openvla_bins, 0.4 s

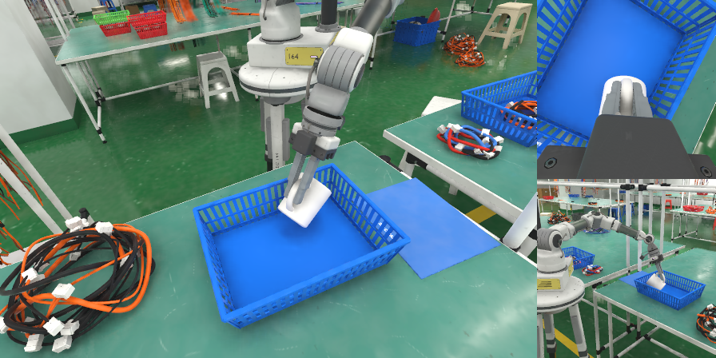R 51 32 561, -27 86 43, -71 -48 52, 14. Camera 510, -8 -77 -64

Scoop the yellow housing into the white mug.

64 151 112 114 169 139 0
